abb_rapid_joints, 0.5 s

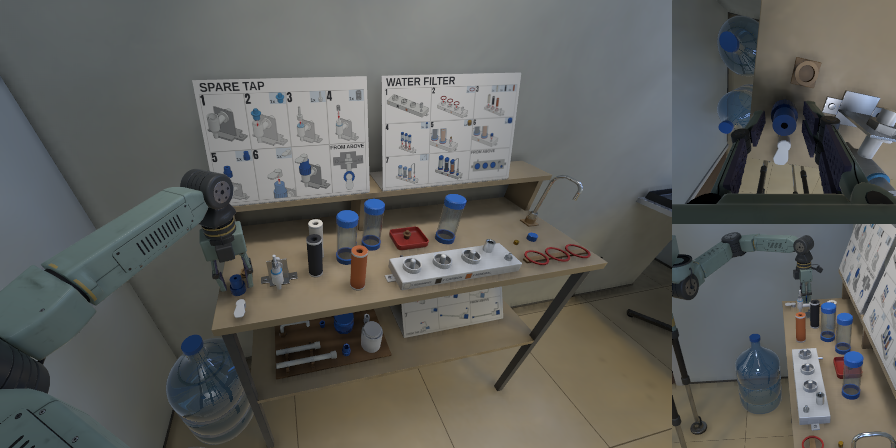R joints -60 99 84 95 81 95 -46, 744 102 39, 0 0 -100, 15 -99 0, 48. Torso joints 569. Base. Camera 242 -22 517, 80 -20 -57, -25 -97 0
MoveAbsJ [-59.6,98.7,83.8,95.5,80.7,95.1,-45.6], vmax, fine, tool0;
g_MoveTo 48.0;
Set_torso [569.4];
Set_base [0.0,0.0,0.0];

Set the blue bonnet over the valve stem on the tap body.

MoveAbsJ [-59.8,97.7,84.9,96.1,81.9,94.0,-45.8], vmax, fine, tool0;
Set_base [0.1,0.0,0.0];
